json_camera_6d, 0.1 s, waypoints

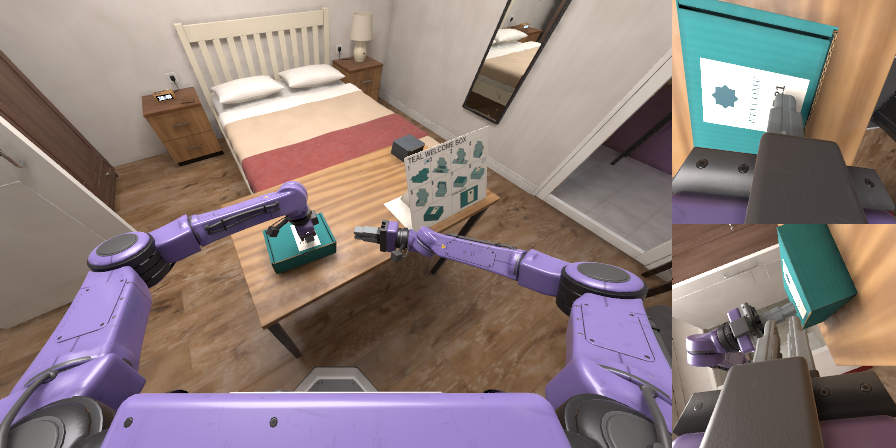R 73 29 728, -94 -11 33, 14 74 66, 13. L -89 47 750, 12 54 83, 39 75 -54, 0. Base. Head 0 52. Camera 717, 0 -62 -79
{"right": {"position": [0.073, 0.029, 0.728], "rotation": [0.314, -0.667, 0.676, 0.143, 0.737, 0.660], "gripper": 0.013}, "left": {"position": [-0.089, 0.047, 0.750], "rotation": [0.914, -0.388, 0.121, 0.389, 0.747, -0.539], "gripper": 0.000}, "base": [0.000, 0.000, 0.000], "head": [-0.001, 0.907]}

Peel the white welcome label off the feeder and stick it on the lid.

{"right": {"position": [0.073, 0.029, 0.728], "rotation": [0.315, -0.674, 0.668, 0.142, 0.730, 0.669], "gripper": 0.013}, "left": {"position": [-0.089, 0.044, 0.745], "rotation": [0.915, -0.383, 0.126, 0.387, 0.747, -0.541], "gripper": 0.001}, "base": [0.000, 0.000, 0.000], "head": [0.001, 0.907]}
